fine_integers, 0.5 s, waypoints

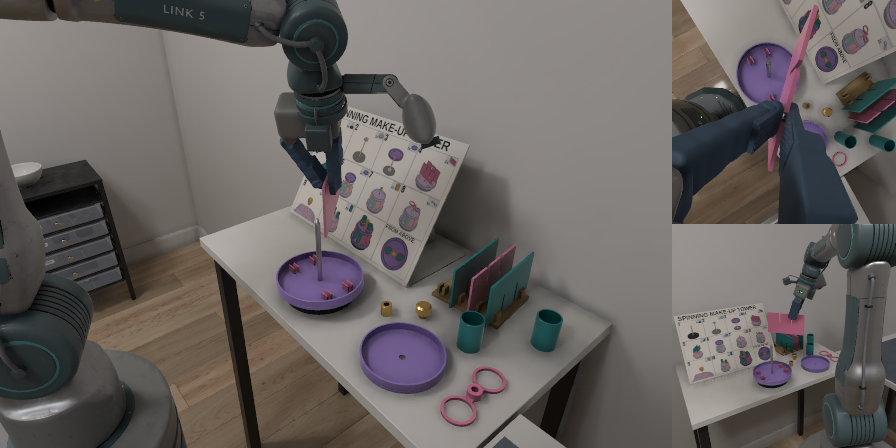R 461 -72 1075, 25 25 -94, 73 -68 1, 3. Base. Camera 98 -618 1370, 49 72 -49, 82 -57 -2
46122,-7207,107547,-27192,-11856,-4995,324,0,0,0

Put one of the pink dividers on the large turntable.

42874,-4022,101865,-24022,-16414,-4444,0,11,8,1
